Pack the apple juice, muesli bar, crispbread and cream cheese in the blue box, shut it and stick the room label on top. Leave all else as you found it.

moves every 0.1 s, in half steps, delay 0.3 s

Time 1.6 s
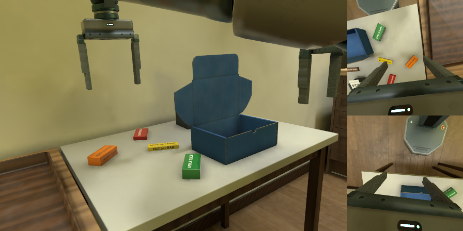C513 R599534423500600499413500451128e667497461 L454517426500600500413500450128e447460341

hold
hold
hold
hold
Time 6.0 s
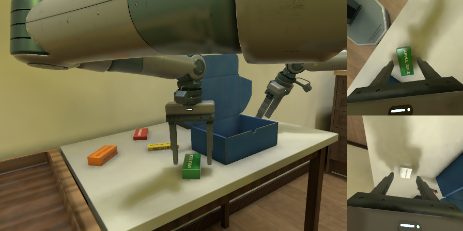C513 R590569506468588535426500433081e690507452 L507574413500600500401500515084e449487353

L500500497500498500472
hold
R499498498
hold
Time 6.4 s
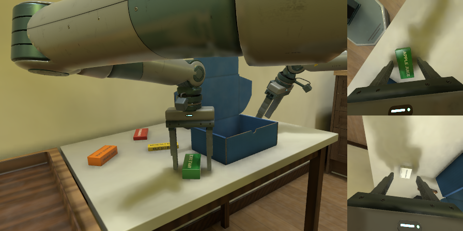C513 R590569506468588535426500433081e690507452 L507577413500600500401500515084e449489353

L499498498501500502489
hold
hold
hold
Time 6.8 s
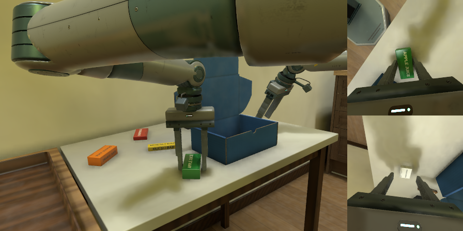C513 R590569506468588535426500433081e690507452 L507577413500600500401500514056e449489353

L500470500500500500497
L502438499
L509400498500492500500
L519378495500482500500
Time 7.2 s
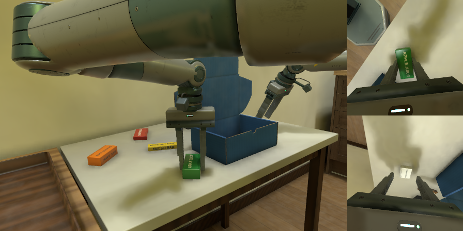C513 R590569506468588535426500433081e690507452 L507577413500600500401500514047e450489354

L532378499500470500500e511430512
L545390506500460500500e521436524
L555420526500454500500e537448545
L562448548500452500500e551466564
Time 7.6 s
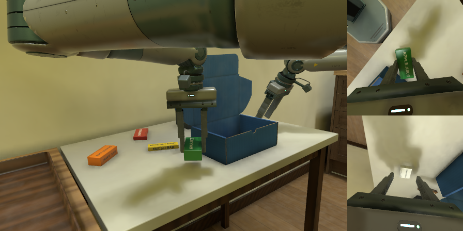C513 R589569506468588535426500433081e690507452 L508561413500600500400500508047e449482353

L568472569500452500500e566480580
L573488585500452500500e573494585
L576502596502452499500e585502591
L574512600502454499500
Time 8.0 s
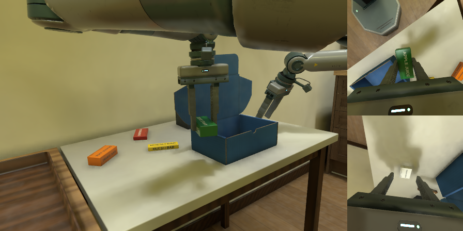C513 R590569506469588535426500433081e690507452 L517548419499600500402499482047e455472359

L562514588502460499500
L549510571502470499500
L530506543503482500500
hold
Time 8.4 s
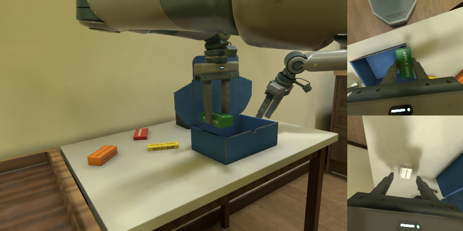C513 R590569506469588535426500433081e690507452 L530549435500600499410499456047e468471374

hold
hold
hold
hold
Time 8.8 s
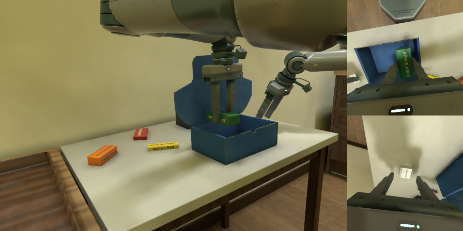C513 R590569506468588535426500433081e690507452 L535550443499600500416499446047e476473382

L492520503
L488546507500498500500
L486578508
L491598504e503562508
L497598500e506560508
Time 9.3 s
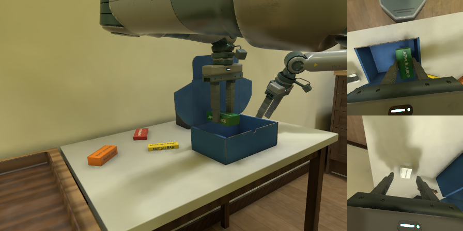C513 R590569506468588535426500433081e690507452 L535550443500600500416500446047e476474382

L500584497e505548506
L500564497
L499546498
L499526498
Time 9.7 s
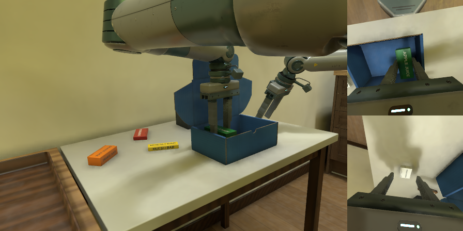C513 R590569506468588535426500433081e690506452 L533566444500600500416500446047e476483383

L500512497500500500508
hold
hold
hold
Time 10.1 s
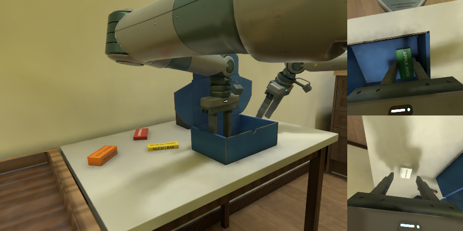C513 R590569506468588535426500433081e690507452 L533575444499600500416499445047e477488383

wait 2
L499472496
L501442494
L502404493
L502382489502502499500e494430492
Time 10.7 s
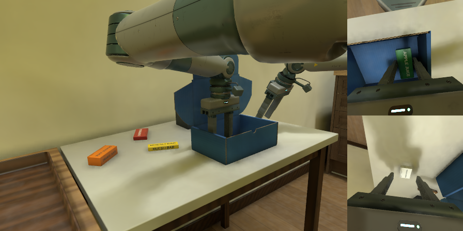C513 R590569506468588535426500433081e690507452 L533576444499600500416499445055e477488384

L491376484502510499500
L477390480502520499500
L460426477503532498500
L446462476505540496500
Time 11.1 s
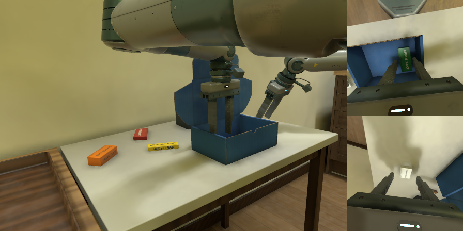C513 R590569506468588535426500433081e690507452 L533563444500600500416500446055e476481382

L437488477505546496500
L435500477505548496515
L435506477506548498500
L436508476506546498500
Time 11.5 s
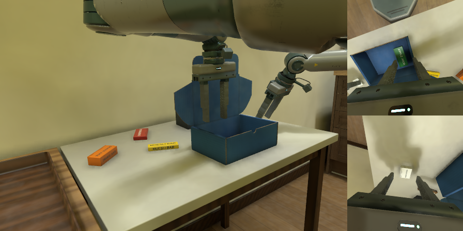C513 R590569506468588535426500433081e690507452 L527549440501600503407502463055e470473376

L436508476506546498500e454512450
L436506476506546498500
L437506477506548498500
L440508480506548498500
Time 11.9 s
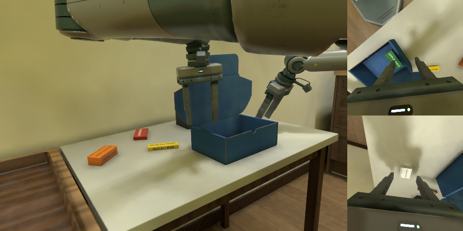C513 R590569506468588535426500433081e690507452 L517550437504600505401504486070e461476368

L442508486505548496500
L444508490506546495500
L448508494508546497500
L450508498508546497500
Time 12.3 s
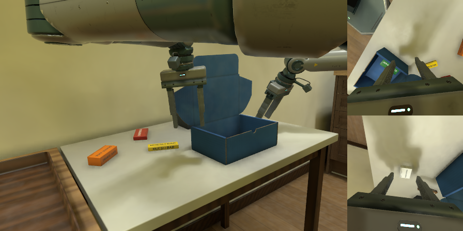C513 R590569506468588535426500433081e690507452 L506551433507599507402506518070e453478359

L455508504506548498500
L459508509506548498500e494514492
L464508515506548498500e499510498
L466508521506548498500
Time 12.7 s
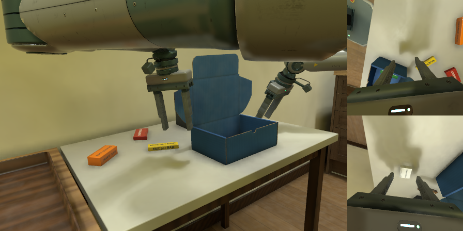C513 R590569506468588535426500433081e690507452 L497553432512599508410507544070e449481352

L471510527506546498500
L474508535508546497500
L480508543508546497500
L485508549508548497500
